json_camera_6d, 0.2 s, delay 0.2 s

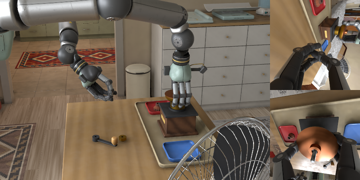R 157 28 1341, -1 86 52, 15 51 -84, 79, tips 0 -52 145, 23 38 145, 0 45 146, -23 35 145. L -94 21 1401, 73 68 -7, 55 -64 -53, 0, tips 0 -2 138, 23 6 142, 0 -11 149, -23 7 142. Base. Camera 663, -1 -93 -38
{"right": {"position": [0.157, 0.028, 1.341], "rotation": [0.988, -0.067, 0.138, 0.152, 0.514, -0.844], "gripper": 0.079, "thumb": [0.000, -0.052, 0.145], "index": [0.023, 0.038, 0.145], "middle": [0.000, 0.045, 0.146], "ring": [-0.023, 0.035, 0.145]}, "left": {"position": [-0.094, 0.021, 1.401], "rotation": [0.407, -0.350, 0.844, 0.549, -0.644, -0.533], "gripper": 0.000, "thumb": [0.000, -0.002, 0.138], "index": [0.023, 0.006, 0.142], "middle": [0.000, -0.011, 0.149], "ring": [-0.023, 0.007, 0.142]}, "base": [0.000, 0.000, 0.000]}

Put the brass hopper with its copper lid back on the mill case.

{"right": {"position": [0.157, 0.029, 1.342], "rotation": [0.989, -0.067, 0.135, 0.150, 0.531, -0.834], "gripper": 0.064, "thumb": [0.000, -0.015, 0.139], "index": [0.023, 0.021, 0.144], "middle": [0.000, 0.028, 0.146], "ring": [-0.023, 0.020, 0.143]}, "left": {"position": [-0.094, 0.021, 1.401], "rotation": [0.408, -0.350, 0.843, 0.548, -0.645, -0.533], "gripper": 0.000, "thumb": [0.000, 0.007, 0.141], "index": [0.023, -0.003, 0.146], "middle": [0.000, -0.007, 0.148], "ring": [-0.023, -0.003, 0.146]}, "base": [0.000, 0.000, 0.000]}
